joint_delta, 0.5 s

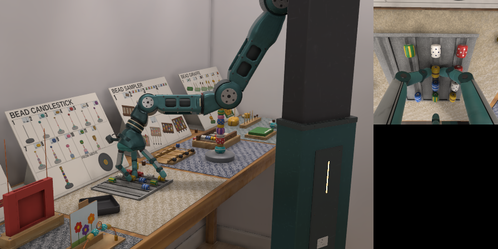R joints -60 21 69 24 -59 145, 275 421 25, -6 -3 -100, -1 -100 4, 84, tips 0 -18 152, 15 9 153, -100 58 134. Torso joints 769. Base. Camera -1124 1095 560, 83 -52 -23, -53 -85 1

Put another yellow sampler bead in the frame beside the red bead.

R561473663508351499486t500504498i494496497m500500500 B500500500
